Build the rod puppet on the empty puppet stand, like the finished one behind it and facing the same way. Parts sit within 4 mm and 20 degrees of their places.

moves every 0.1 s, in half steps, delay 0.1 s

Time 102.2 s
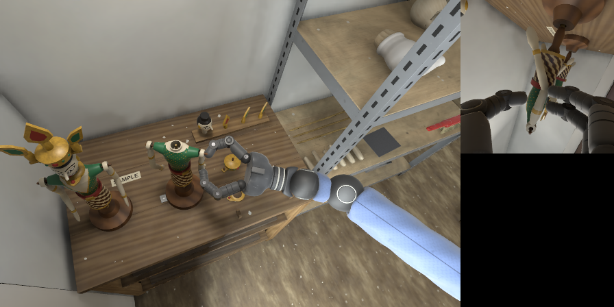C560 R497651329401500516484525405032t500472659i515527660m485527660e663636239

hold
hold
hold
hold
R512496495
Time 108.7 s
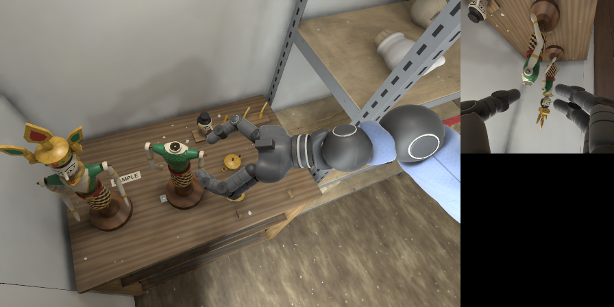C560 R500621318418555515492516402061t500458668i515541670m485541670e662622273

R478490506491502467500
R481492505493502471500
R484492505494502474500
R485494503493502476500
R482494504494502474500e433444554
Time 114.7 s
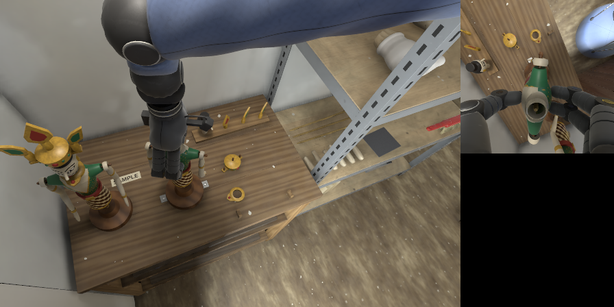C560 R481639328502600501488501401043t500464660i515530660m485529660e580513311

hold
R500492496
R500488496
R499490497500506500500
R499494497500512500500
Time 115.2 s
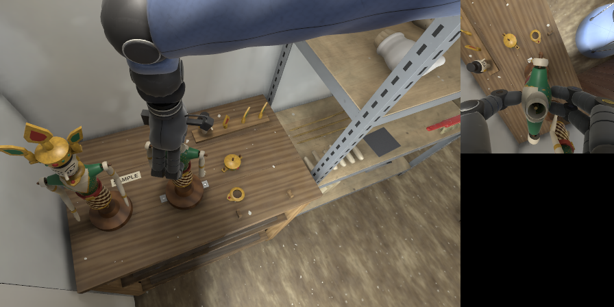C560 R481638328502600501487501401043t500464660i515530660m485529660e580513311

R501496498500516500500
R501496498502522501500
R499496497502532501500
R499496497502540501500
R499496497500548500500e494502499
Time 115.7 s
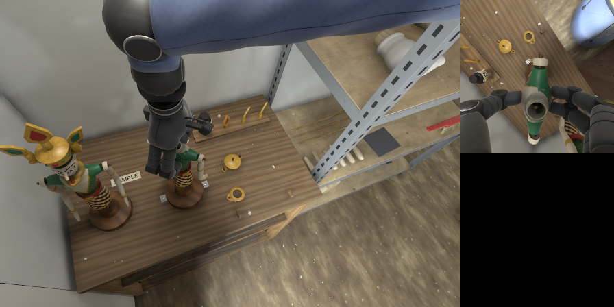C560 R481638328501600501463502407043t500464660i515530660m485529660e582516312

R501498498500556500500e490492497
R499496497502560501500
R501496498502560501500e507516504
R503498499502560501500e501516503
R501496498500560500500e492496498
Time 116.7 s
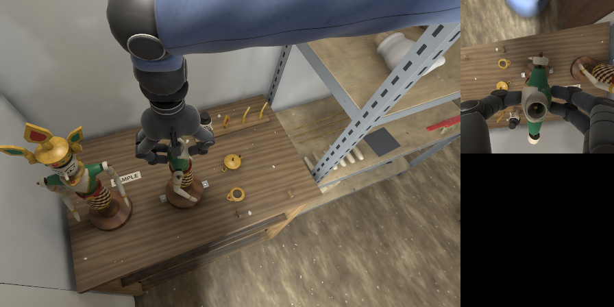C560 R482638328501600501400501493043t500464660i515530660m485529660e582515311

R500494496502562501500e499510502
R502496497502562501500
R501496498500560500500e497494498
R501498498500562500500e490492497
R499494497502562501500
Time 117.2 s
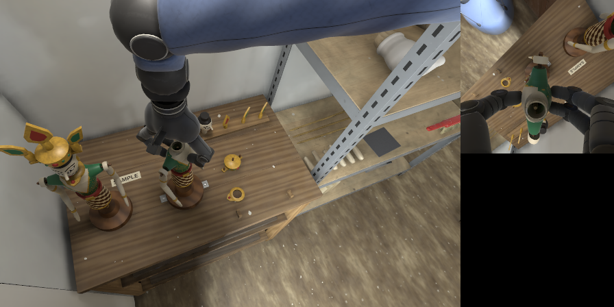C560 R482638328501600501412500548043t500464660i515530660m485529660e583514311

R500496496502560501500
R502496497500558500500e503522504
R502496497500552500500
R500496496500544500500
R502498497500534500500
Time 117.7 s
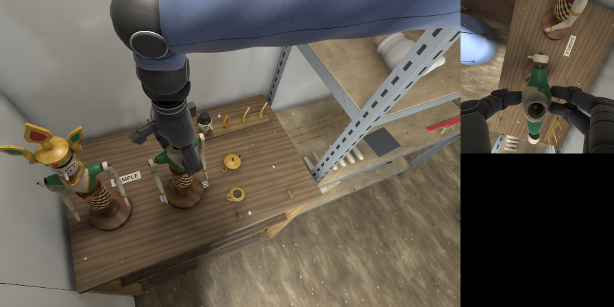C560 R483638328500600501446499584043t500464660i515530660m485529660e585519312

R502498497500526500500
R499496497500520500500
R499496497500514500500
R499498497
R500502496t500506497i500496500
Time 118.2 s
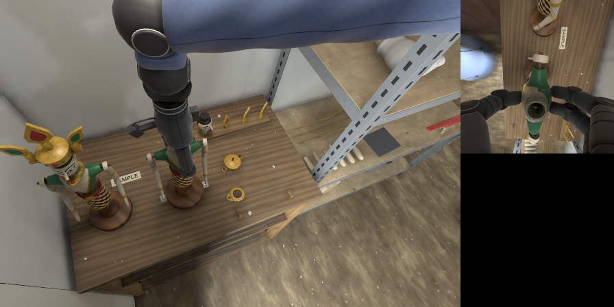C560 R483638328500600501461499592043t500464660i515530660m485529660e586521313

R497502496
R497500496
hold
hold
hold
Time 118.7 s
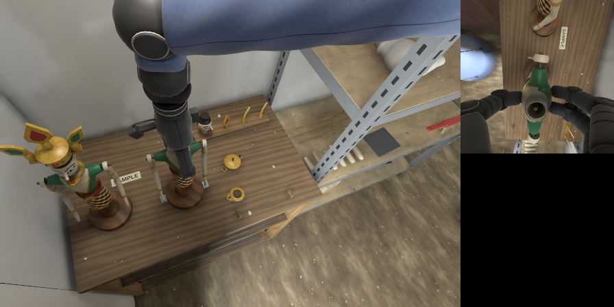C560 R483639328500600501461499592043t500465659i515531661m485530660e585521313

hold
R499498497500502500500t500504498i500496499m500498499
Rt500501500i500499500m500499500
Rt500499501i500501500m500501500
Rt500499503i500502500m500502500
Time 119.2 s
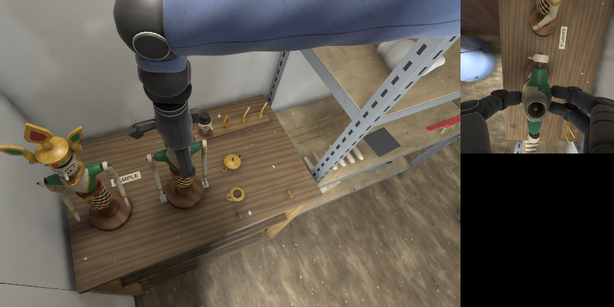C560 R483639328500600501462499592045t500464660i515531661m485530660e586522313

Rt500496506i500504500m500504500
Rt500495508i500504502m500504501
Rt500494508i500506507m500509508
Rt500499502i500505507m500507508
Rt500500499i500504505
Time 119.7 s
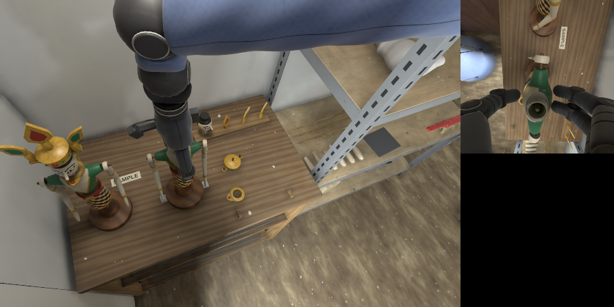C560 R483639328500600501462499592059t500457669i515539667m485540667e585522313

hold
hold
Rt500501498
Rt500500499
hold
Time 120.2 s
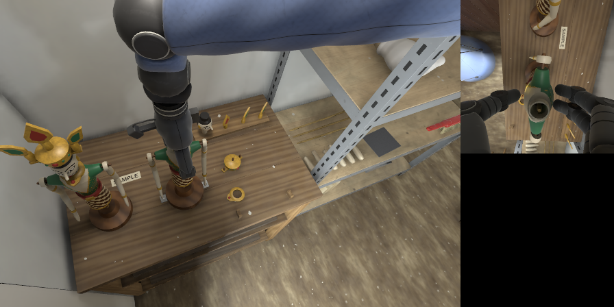C560 R483639328500600501462499592059t500459667i515541669m485540669e585522313

hold
hold
R499486497e495482497
R499472497e494464494
R499454497e493450492
R500446496501498498500t500497505i500504507m500504507e496452491
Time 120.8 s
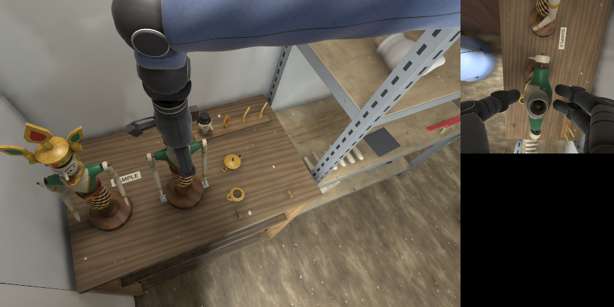C560 R483635328500600501462499592060t500458667i515541669m485540669e585514312

R497446496501486498500t500489509i500508508m500508508
R496456495500470496500t500485509i500510506m500510506
R496466495502452492500t500488505i500512504m500512504
R493472496501440489500t500494501e460458482
R491478492500434488500t500498500i500505501e445436471
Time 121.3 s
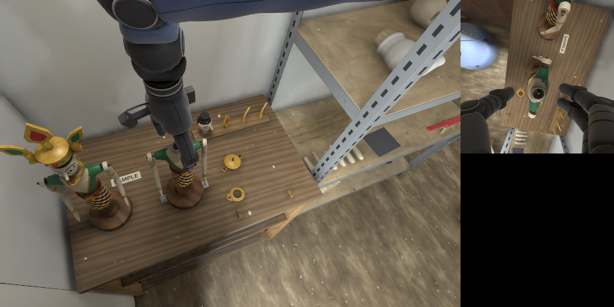C560 R482624328503600503438500579089t500442677i515554678m485554678e580503309

R490476494499432490500e444436469
R490476494497432489500e449452472
R490480494495432488500e450468474
R488482493495432488500e448472473
R487482495495432488500e449480476
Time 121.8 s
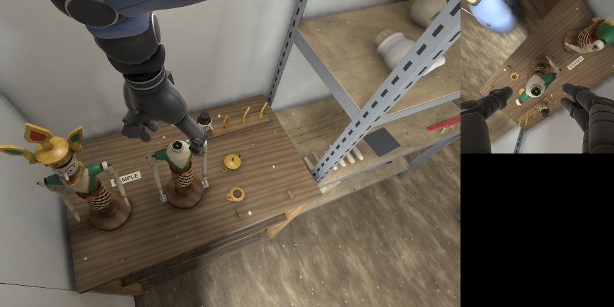C560 R480619327511599505404509527093t500441677i515557678m485557678e567489301

R484482491493434487500e450490479
R482486492493436487500
R484498491494446490500
R490510494496458491500
R496516495498476495500
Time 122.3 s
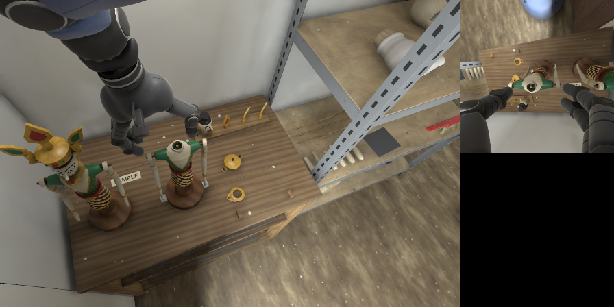C560 R476617326518598507406520472093t500441677i515557678m485557678e557486295

R497516496
R499508497500498500500
R499502497
hold
hold
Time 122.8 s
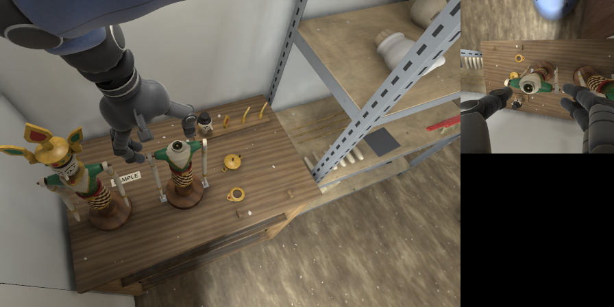C560 R476620326519598508409521464093t500441677i515557678m485557678e555487295

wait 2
R501506498
R501514498
R501526498500502500500
R499532497499502502500
R499528497e493522505
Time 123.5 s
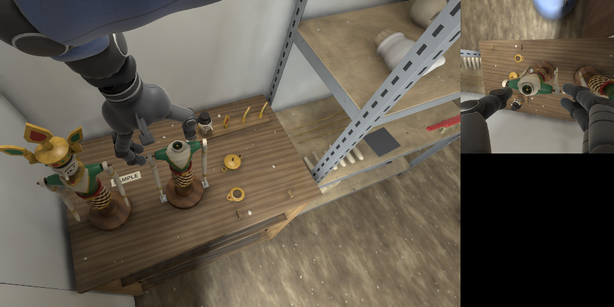C560 R476625326519598508409521465093t500441677i515557678m485557678e555491297

R499516497
R498504495
hold
hold
Rt500504500i500496500m500496500
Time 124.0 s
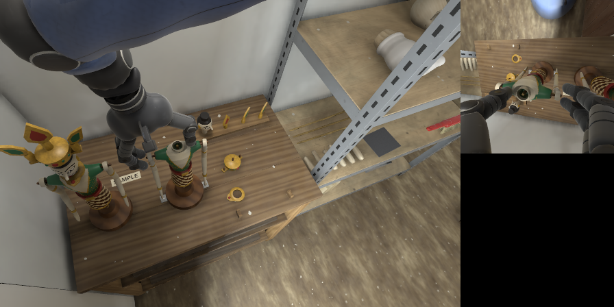C560 R476628326519598507408520465093t500441677i515557678m485557678e554492297

Rt500505500i500495500
Rm500496500
Rt500504500i500495500m500495500
Rt500502500i500498500m500498500
Rt500505500i500496500m500496500
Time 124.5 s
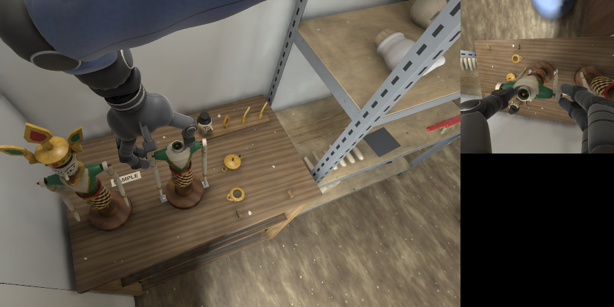C560 R476628326519598507408520465082t500447677i515551678m485552678e554492297

Rt500505500i500496500m500497500
Rt500502500i500498500m500498500
Rt500497500i500503500m500502500
Rt500495500i500505500m500504500
Rt500495500i500505500
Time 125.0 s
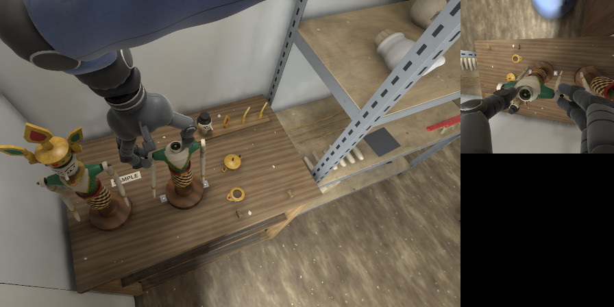C560 R476628326519598507408520465079t500448677i515550678m485551678e554492297

hold
hold
hold
hold
hold
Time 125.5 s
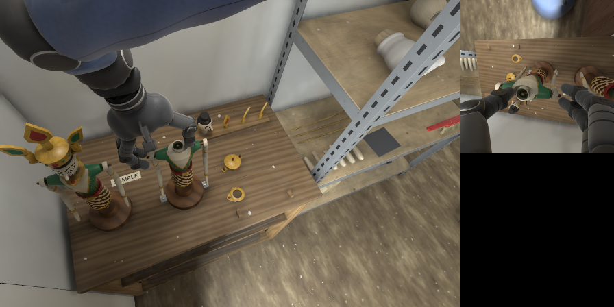C560 R476628326519598507408520465086t500445677i515554678m485553678e554492297

hold
hold
hold
hold
hold
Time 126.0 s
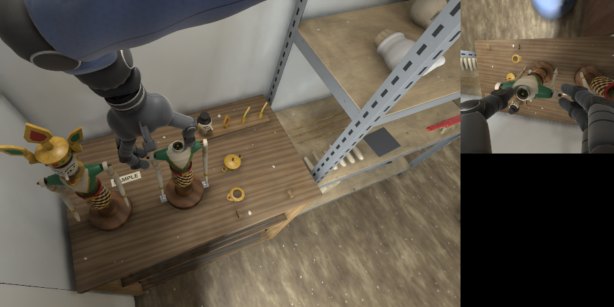C560 R476628326519598507408520465086t500445677i515554678m485553678e554492297

hold
hold
R499486497
R499474497t500501500i500499500m500499500
R501458498m500500499
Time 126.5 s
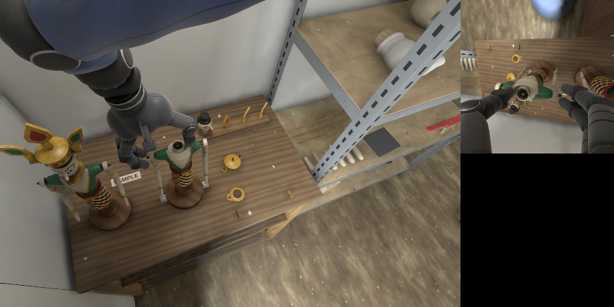C560 R476627326519598508408520465086t500445677i515554678m485553678e555490297

R504450497499500502500
R514450503497500510500
R531460510493500517500e580480522
R550478517490500522500m500500501e611484530
R557492521489500528500e631502536
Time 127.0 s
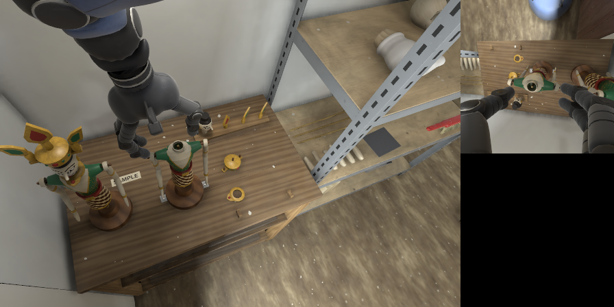C560 R481616327510599504407511465085t500445677i515553678m485553677e572483300

R548508517491500525500
R534520510493500517500
R513524501495500509500
R501520498
R497510496
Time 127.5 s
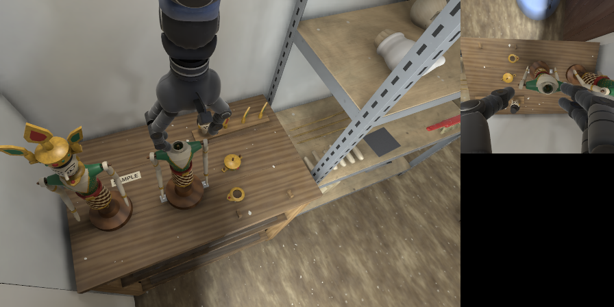C560 R489620331495600498407494464085t500445677i515553678m485553678e590488306

hold
hold
hold
R499498497
hold
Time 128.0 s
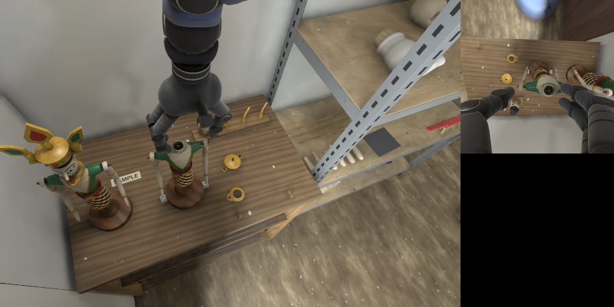C560 R490621331494600498407494464085t500445677i515553678m485553678e591489306

hold
hold
R497510496
R497522496502500501500e502534513
R499526497e503544515
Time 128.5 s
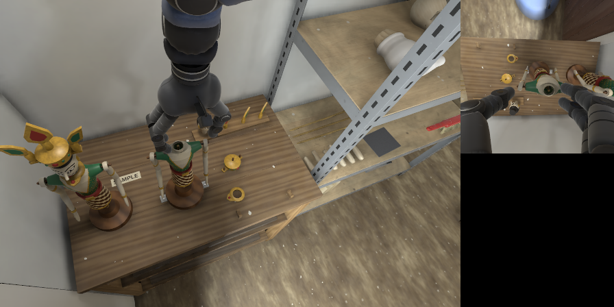C560 R489623331494600498407494464085t500445677i515553678m485553678e591491307

R501520498e508540514
R499510497
R499500497
hold
Rt500504500i500496500m500496500
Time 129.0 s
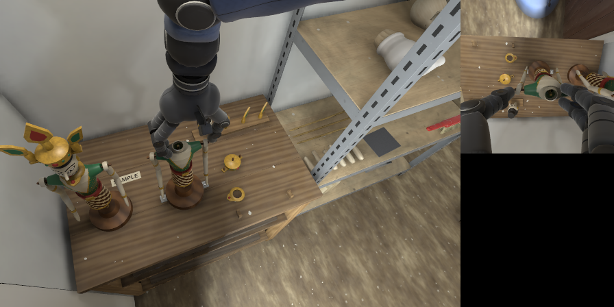C560 R489627331494600498407494464085t500445677i515553678m485553678e592496308

R499498497t500505500i500495500m500495500
Rt500505500i500495500
Rt500504499i500496499m500495499
Rt500502500i500499500m500499500
Rt500503500i500497500m500498500
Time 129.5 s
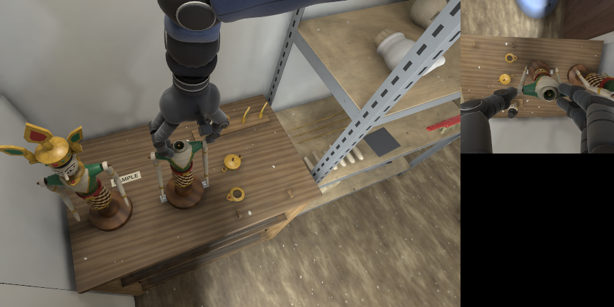C560 R489627331494600498407494464074t500451676i515548678m485548678e592496308

R499498497500500500500i500498500
Rt500501500i500499500m500499500
Rt500498500i500502500m500501500
Rt500496500i500503500m500503500
Rt500496500
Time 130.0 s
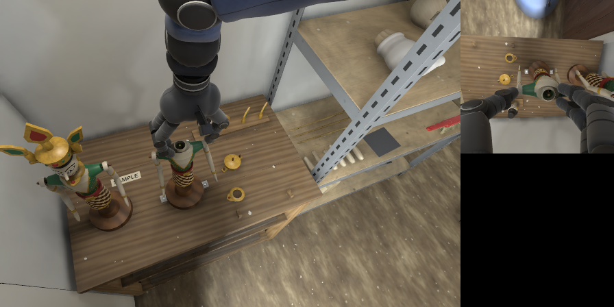C560 R489627331494600498407493464074t500452677i515548678m485548678e592496309

hold
hold
Rm500501500
hold
hold
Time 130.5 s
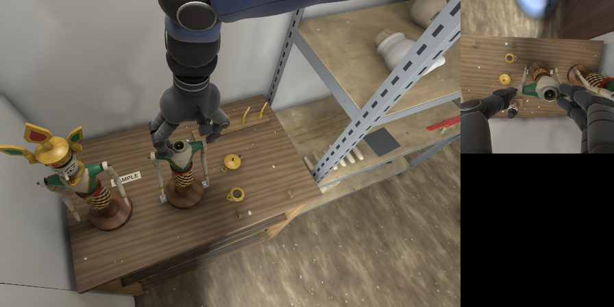C560 R489627331494600498407494464079t500448677i515550678m485550678e592496309

R499486497
R500474496t500504499i500496499m500496500
R506466497500496500500t500510491i500488487m500488488
R518468496500492500500t500512486i500488486m500488487
R540486495503480499500t500511486i500493491m500491488
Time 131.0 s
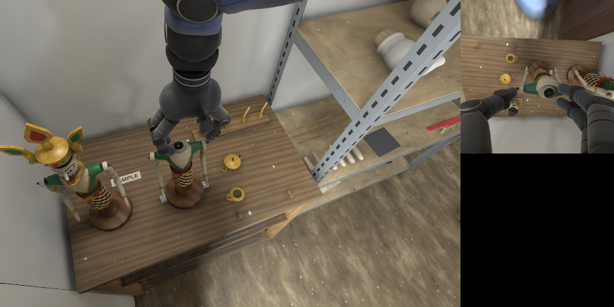C560 R490622331494600498408493462062t500456671i515541671m485541672e595493308

R560512490503466499500t500506497i500500501m500500501e541492500
R572536490503450499500t500497503i500498495m500498496e552516509
R574550491503440499500t500498500m500497494e556540515
R567560491503434499500t500500497m500497494e552554518
R555564492503432499500t500503495e540556515
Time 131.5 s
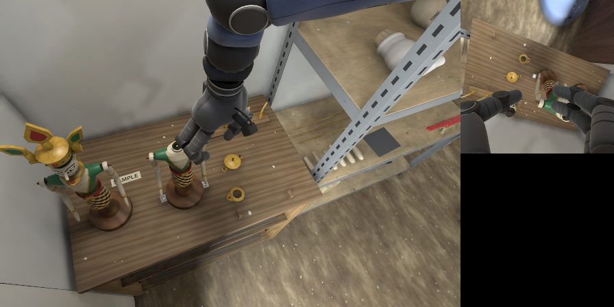C560 R507630329495600499430495429051t500461664i515535661m485535661e609497310

R543564492504432497500t500501501i500499500m500499500
R536566493505432498500t500502502i500497499m500497499e516548512
R529566493505432498500t500500498i500499500m500501500e514552512
R529570493503432499500t500500497i500501500m500501500e516566513
R523570497503432499500t500500496e509566512
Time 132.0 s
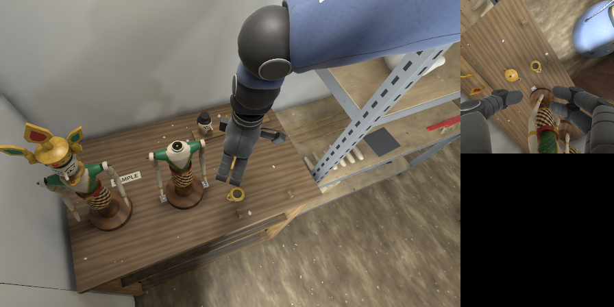C560 R518648328497600500486499401047t500464661i515533660m485534660e614510313

R521574496503432499500t500500499e501560510
R515576494503432499500e495564509
R512582495504432497500e491564509
R509588496503432499500e489572508
R506592497503434499500e485574506
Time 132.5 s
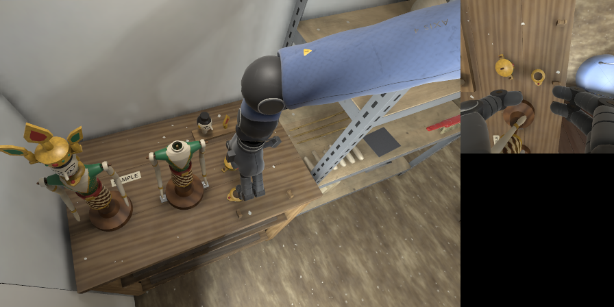C560 R523670328499600500548500412048t500464659i515535660m485534660e613526315

R506588497503446499500e480568503
R502574497501462498500
R499548497502480501500
R499528497502492501500e512554500
R499508497
